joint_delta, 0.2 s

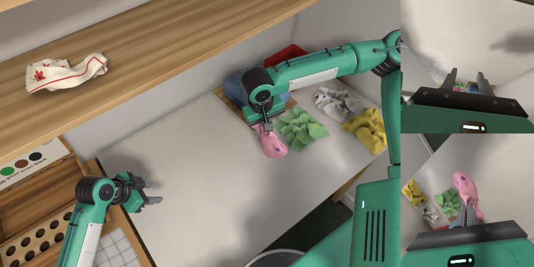R joints 121 31 -103 107 116 -102 90, 492 -145 219, -9 -26 -96, 29 92 -28, 4. L joints 78 66 -63 110 115 -81 -42, 526 263 160, 2 -57 -82, 100 5 -1, 50. Torso joints 474. Base. Camera 134 279 938, 52 -26 -81, -53 -84 -7

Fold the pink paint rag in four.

R500500500500500500501496 B500500500
